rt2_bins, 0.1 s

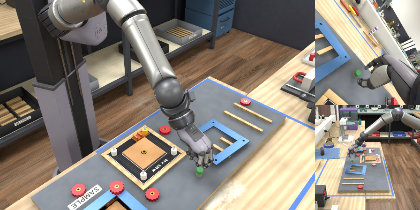R 606 -395 69, 0 0 -100, 91 -41 0, 18, tips 13 18 104, 14 60 105, 5 37 62, -8 34 55. Camera 690 -921 660, -28 74 -61, 94 35 0

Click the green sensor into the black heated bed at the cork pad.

0 128 128 126 128 128 128 174 127 130 128 128 128 128 128 128 128 128 128 128
